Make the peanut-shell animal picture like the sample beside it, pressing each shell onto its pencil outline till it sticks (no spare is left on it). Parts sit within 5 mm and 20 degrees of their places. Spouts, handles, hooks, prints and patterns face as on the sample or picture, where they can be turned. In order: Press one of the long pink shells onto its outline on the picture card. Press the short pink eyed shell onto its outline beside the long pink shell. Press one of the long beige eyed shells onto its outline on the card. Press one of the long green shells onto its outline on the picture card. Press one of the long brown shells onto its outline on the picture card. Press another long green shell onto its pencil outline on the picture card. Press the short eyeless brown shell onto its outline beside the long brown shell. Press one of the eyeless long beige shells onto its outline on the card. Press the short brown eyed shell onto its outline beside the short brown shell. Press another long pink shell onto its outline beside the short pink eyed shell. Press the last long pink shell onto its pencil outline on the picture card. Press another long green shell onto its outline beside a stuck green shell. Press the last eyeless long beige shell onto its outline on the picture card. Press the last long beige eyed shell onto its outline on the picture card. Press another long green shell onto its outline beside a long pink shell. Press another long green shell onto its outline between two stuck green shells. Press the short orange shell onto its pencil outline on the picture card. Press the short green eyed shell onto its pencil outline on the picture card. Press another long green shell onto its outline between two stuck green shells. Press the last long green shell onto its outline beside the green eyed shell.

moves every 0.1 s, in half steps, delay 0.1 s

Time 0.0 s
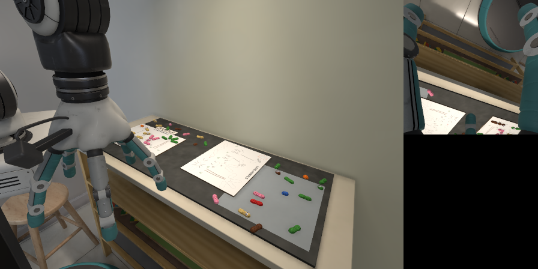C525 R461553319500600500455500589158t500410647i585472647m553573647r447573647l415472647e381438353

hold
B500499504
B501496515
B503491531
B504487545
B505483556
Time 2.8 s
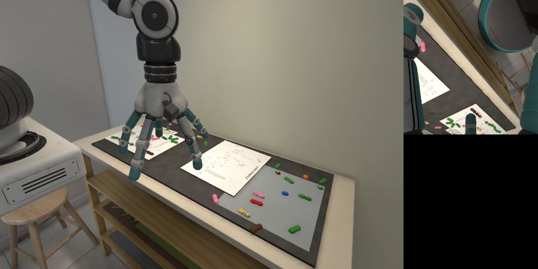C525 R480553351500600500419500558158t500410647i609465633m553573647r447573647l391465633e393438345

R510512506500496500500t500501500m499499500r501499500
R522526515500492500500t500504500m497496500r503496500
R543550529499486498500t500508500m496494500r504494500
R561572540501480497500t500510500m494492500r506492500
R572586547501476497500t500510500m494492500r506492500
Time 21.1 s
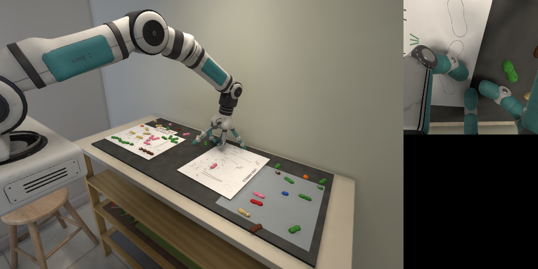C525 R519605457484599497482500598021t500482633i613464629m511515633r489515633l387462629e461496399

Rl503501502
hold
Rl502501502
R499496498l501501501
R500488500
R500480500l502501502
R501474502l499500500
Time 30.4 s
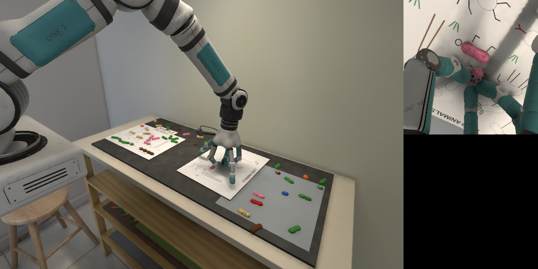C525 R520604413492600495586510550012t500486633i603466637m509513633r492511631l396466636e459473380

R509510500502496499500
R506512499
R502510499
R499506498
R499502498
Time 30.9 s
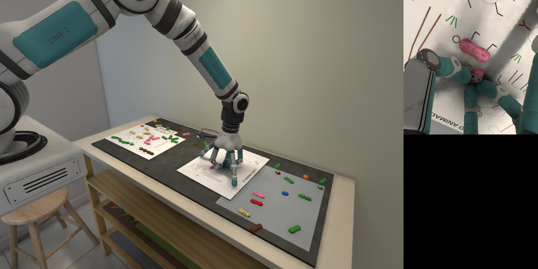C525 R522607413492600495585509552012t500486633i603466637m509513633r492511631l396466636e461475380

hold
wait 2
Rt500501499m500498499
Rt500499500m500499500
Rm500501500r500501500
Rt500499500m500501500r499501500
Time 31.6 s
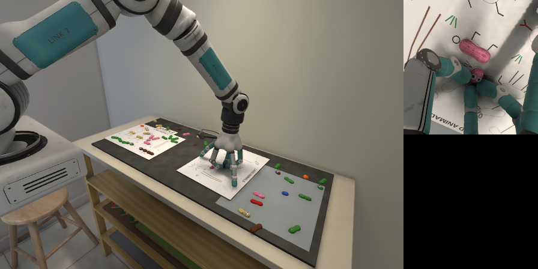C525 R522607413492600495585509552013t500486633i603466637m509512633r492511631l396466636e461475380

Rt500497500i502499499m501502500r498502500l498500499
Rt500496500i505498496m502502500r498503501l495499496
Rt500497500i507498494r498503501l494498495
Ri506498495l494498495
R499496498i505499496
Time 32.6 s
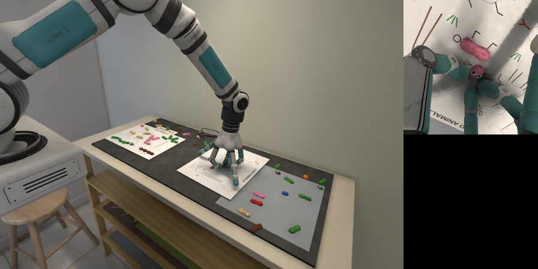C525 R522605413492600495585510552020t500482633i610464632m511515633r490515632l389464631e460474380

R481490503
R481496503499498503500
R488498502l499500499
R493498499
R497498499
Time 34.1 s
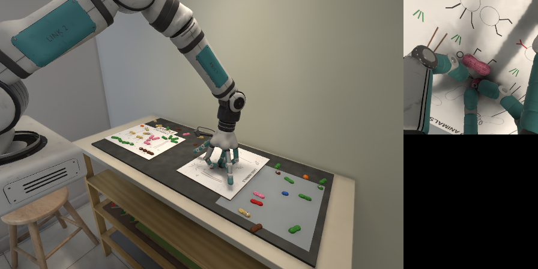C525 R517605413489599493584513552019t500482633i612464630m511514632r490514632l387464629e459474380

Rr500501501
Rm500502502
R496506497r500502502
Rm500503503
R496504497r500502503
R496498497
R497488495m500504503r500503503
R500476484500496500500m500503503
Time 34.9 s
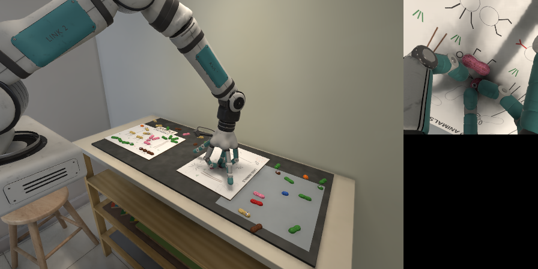C525 R517605413488599493584513552021t500482633i612464630m510515633r489515633l387464629e459473380

R505468468501492497500m500501501r500501500
R511472437503484496500m500499499r500499499
R517482411504474495500m500498498
R520490395504470495500
R520496395504470495500
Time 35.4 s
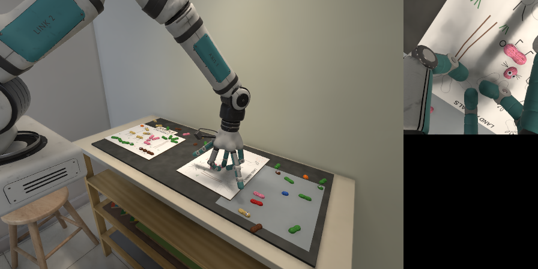C525 R520599395493600494574509567021t500482633i612464630m511515633r489515633l387464629e457466370

R522498394505470493500
R521500393505468493500
R519506394506470494500
R518514404505472497500
R513522429503478496500
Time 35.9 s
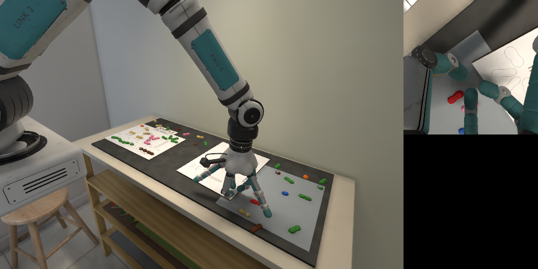C525 R526601367499600499553501585021t500482633i612464630m511515633r489515633l387464629e459463356

R507524455501486497500
R500516479
hold
hold
hold
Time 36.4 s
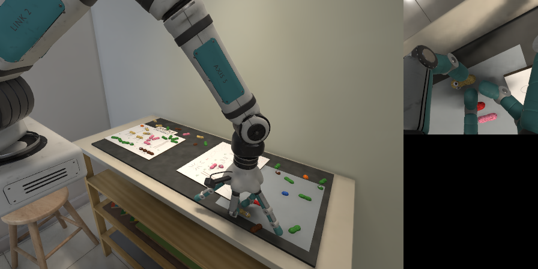C525 R527605361500600500547500588021t500482633i612464630m511515633r489515633l387464629e461465353

hold
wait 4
R502500504
R506504506
R507508505502502499500
R507508505
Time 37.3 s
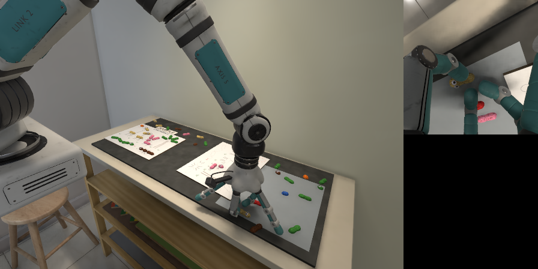C525 R529606362500600500548500588021t500482633i612464630m511515633r489515633l387464629e462466354

R504510503
R501510502
R498508501
R497506499
hold
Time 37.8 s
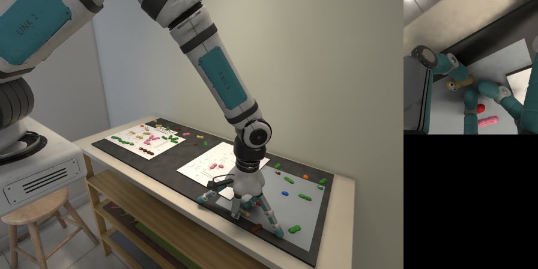C525 R529609363500600500548500588021t500482633i612464630m511515633r489515633l387464629e464468354

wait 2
Rt500504500i501500499m498497500r502497500
Rt500505500m497496500r503495500
Rt500505500m497496500
Rt500502499i501500499m499498499r501498499l502500502
Rt500502498i499500500m499498498r501498498l504501504
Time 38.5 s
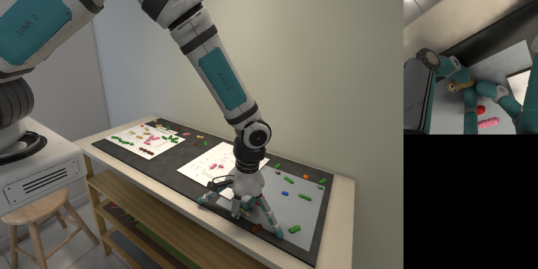C525 R529609363500600500548500588012t500486633i611464631m508511633r492512634l387464629e464468354

Rt500503498i498500501m499498499r502497498l505501504
Ri499500501
hold
Rt500502499i501500499l504501503
hold
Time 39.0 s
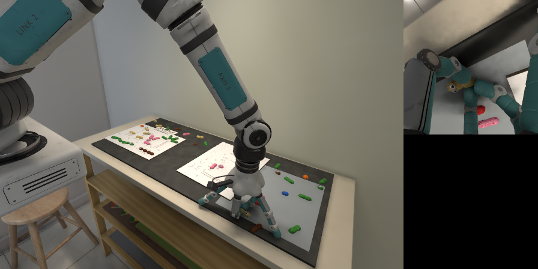C525 R529609363500600500548500588011t500486633i608465634m507509632r492512634l392465633e464468354

hold
R498490501i498501502l503501502
R499480503i496501503
R502466512498492501500
R505458527498482501500i499500500
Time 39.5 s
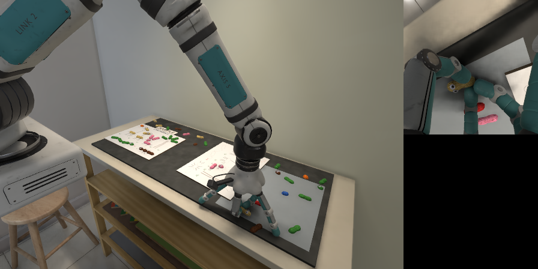C525 R530606363500600500548500588011t500486633i606466636m507509632r492512634l396466636e462467355

R516462555498468501500i499500500
R524474578496454502500
R528486592496446500500
R528494597496444500500
R528498597496442500500
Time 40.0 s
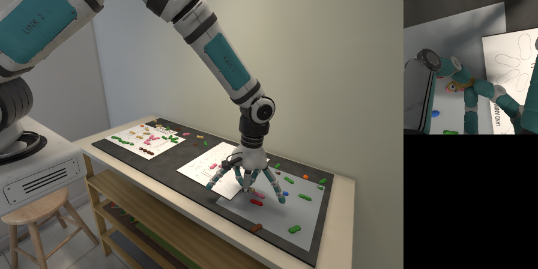C525 R536599382500600497511503599011t500486633i604466636m507509632r492512634l397466637e463470365

R529500594496442500500
R529498594497442499500
R527500595496442497500
R526506593498444496500
R525512587498450496500
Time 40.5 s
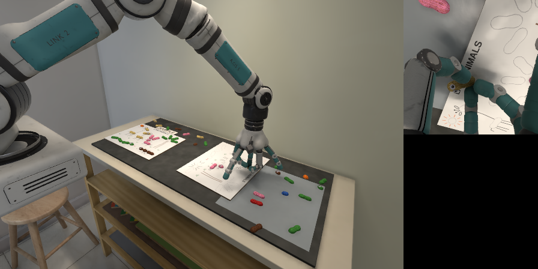C525 R544600408503600493458508590011t500486633i604466636m507509632r492512634l397466637e466481378

R519516565499462498500
R512518539499476498500
R504512516
R499502503502498499500
hold
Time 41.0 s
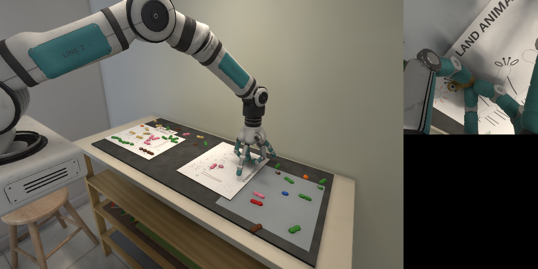C525 R548604420506600492437510577011t500486633i604466636m507509632r492512634l397466637e468488383

hold
hold
hold
R498504501499504498500
R496510505499506498500
R496512505500506500500
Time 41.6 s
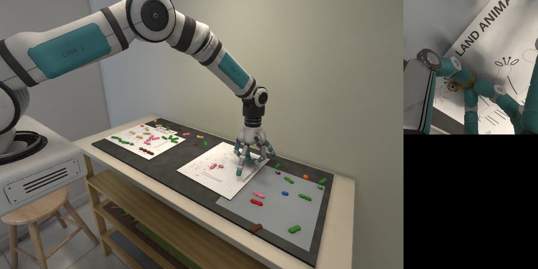C525 R548605421506600492438510578011t500486633i604466636m507509632r492512634l397466637e468489384

R496510502
R497506499
R497502499r501496497
hold
hold
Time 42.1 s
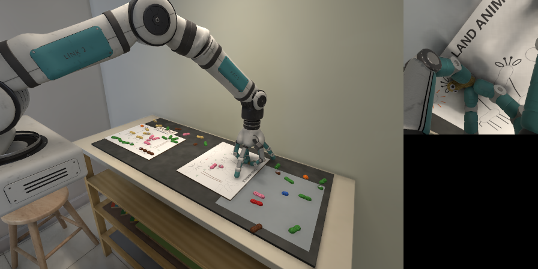C525 R548607421506600492440510579011t500486633i604466636m507509632r492512634l397466637e468490384

hold
Rt500501499r501498499
Rt500500499r501500500
Rt500499500m500501500r500501500
Rm501501500r499501500
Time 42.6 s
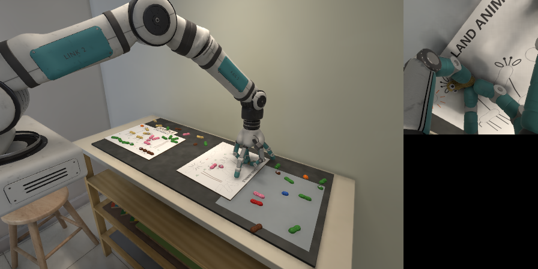C525 R548607421506600492440510579011t500486633i604466636m507509632r492512634l397466637e468490384

Rt500498500i501500499m502502500r498502500l499500499
Rt500496500i505499496m503504501r497503500l495499496
Ri507498495m503504501r498502499l493498495
Rl493498495
Ri505498496l495498496
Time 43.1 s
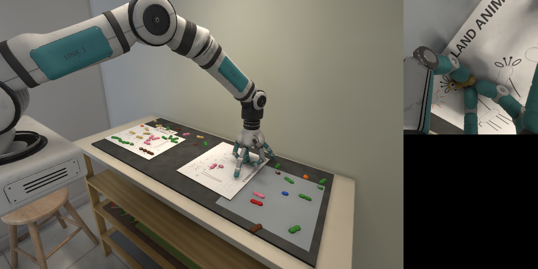C525 R548607421506600492440510579019t500482633i609465632m510513632r489515633l391465633e468490384

hold
R499496498m500501500
R499494498i501500499l499500499
R499490498
R497488499
R504486498497500499500
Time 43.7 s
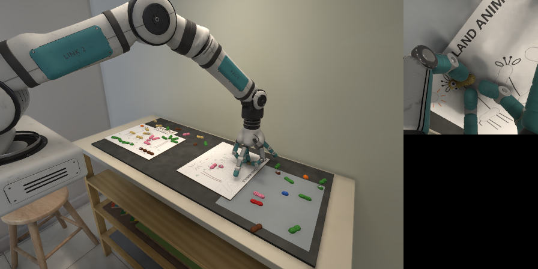C525 R548606421506600492440510579020t500482633i612464630m510515633r489515633l388464630e468489384

R513484495495500496500
R519488494494500494500
R520492496
R514498497
R507498496
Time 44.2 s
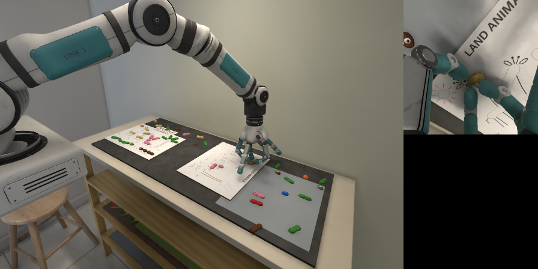C525 R552603420508599489440514579020t500482633i612464629m510515633r489515633l388464629e469491384

hold
hold
R501504497
R503508496
R501510497
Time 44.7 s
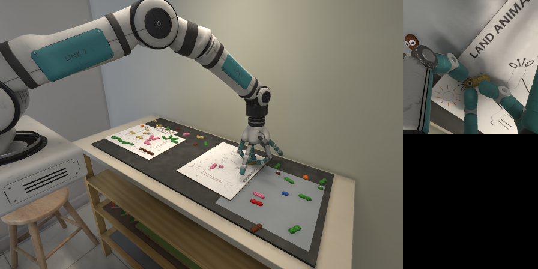C525 R553604420508599489440514579020t500482633i612464629m510515633r489515633l388464629e469492384

R499508498
R499510498
R498510496
hold
Rr499502503
Rr499502504
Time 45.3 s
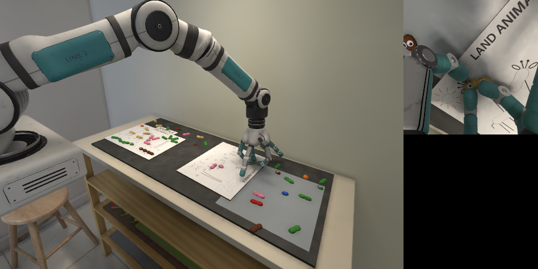C525 R553605420509599490440514579019t500482633i612464629m510514632r490513630l388464629e470493384

Rm500502502
Rr499503505
R498498496r498503505
R498488492
R500478479r498503504
R503470460501500502500m500499500
R505474426504498503500r500499499
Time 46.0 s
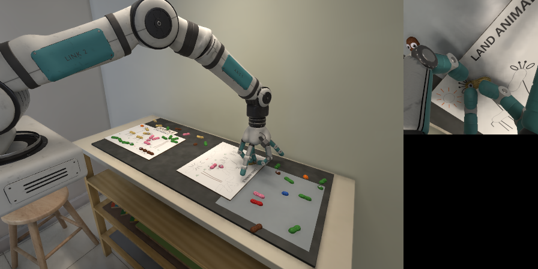C525 R553602417508599489440514579022t500482633i612464629m510515633r488516635l387464629e469489382

R509480395505498504500m500499499r501499497
R511490378505498504500
R513496374505498504500
R512498372505500504500
R511498373505500504500
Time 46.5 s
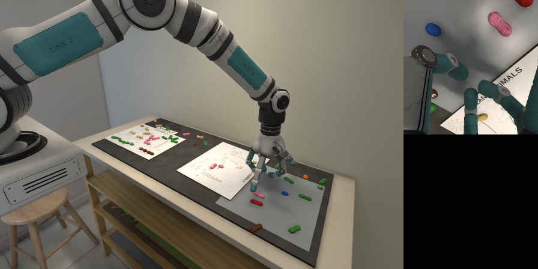C525 R556599388505600494438508578020t500482633i612464629m510514632r489515633l387464629e471481365

R511498373505498504500
R511500373505498504500
R511506378505498504500
R510512385
R508520414501500502500
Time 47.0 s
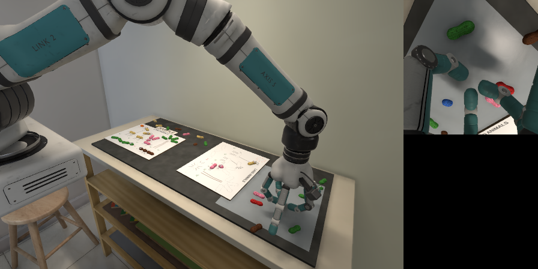C525 R559601354501600499437501578020t500482633i612464629m510514632r489515632l387464629e474482348

R502524449501500502500
R499516478
hold
hold
hold
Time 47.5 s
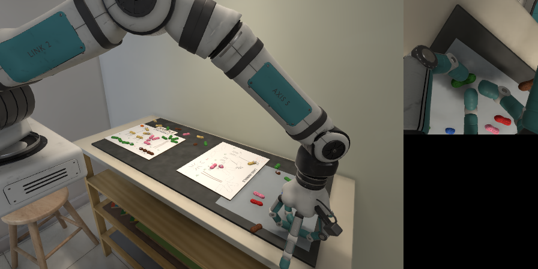C525 R560605344500600500437500578020t500482633i612464629m510514632r489515632l387464629e476484345

R497500504
R497504506
R496506509500498500500
R493508508
R494510506
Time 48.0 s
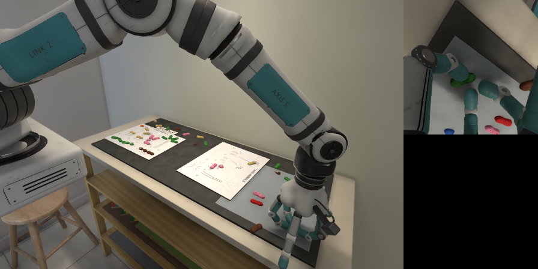C525 R560606346500600500436500577020t500482633i612464629m510514632r489515632l387464629e476485346

R496510502
R498508501
R498506501
hold
hold
